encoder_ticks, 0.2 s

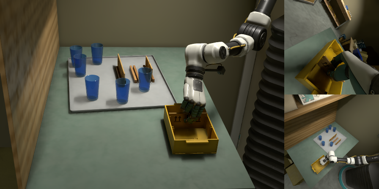R joints 34 -1 66 19 -65 -59, 633 -179 44, 24 -19 -95, 63 78 1, 0, tips 15 39 124, 24 54 125, 6 52 125, -10 43 56, -22 42 51. Torso joints 454. Base. Camera 1599 364 756, -69 -53 -50, -63 77 4
2440,2036,2800,2268,1311,1374,0,15,39,124,24,54,125,6,52,125,-10,43,56,-22,42,51,454,0,0,2048

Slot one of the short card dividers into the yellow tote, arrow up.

2439,2036,2793,2269,1317,1371,0,15,38,124,24,55,125,6,53,125,-10,43,56,-21,41,52,454,0,0,2048
